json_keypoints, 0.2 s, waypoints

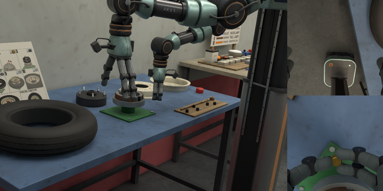R 218 -306 70, 0 0 -100, 52 85 0, 4, tips 0 -12 128, 12 9 130, -12 9 130. L 638 92 256, 0 0 -100, 0 -100 0, 126, tips 0 75 145, 12 -74 147, -12 -74 147. Base. Camera 1133 990 528, -53 -81 -27, -85 52 9
{"right": {"points": [217.9, -306.1, 190.2, 211.6, -316.1, 70.2, 224.0, -295.7, 70.2], "thumb": [0.0, -12.1, 128.4], "index": [11.5, 8.9, 130.2], "middle": [-11.5, 8.8, 130.1]}, "left": {"points": [638.6, 92.0, 375.9, 638.4, 19.1, 255.8, 638.2, 165.2, 255.9], "thumb": [0.0, 75.1, 145.4], "index": [11.5, -74.1, 146.5], "middle": [-11.5, -74.1, 146.5]}, "base": [0.0, 0.0, 0.000]}

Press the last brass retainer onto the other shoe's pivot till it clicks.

{"right": {"points": [251.0, -331.4, 227.2, 245.4, -339.7, 107.2, 255.7, -322.5, 107.2], "thumb": [0.0, -7.4, 126.1], "index": [11.5, 5.3, 127.9], "middle": [-11.5, 4.8, 128.1]}, "left": {"points": [638.0, 91.3, 376.0, 638.0, 18.4, 255.9, 637.8, 164.5, 256.1]}}
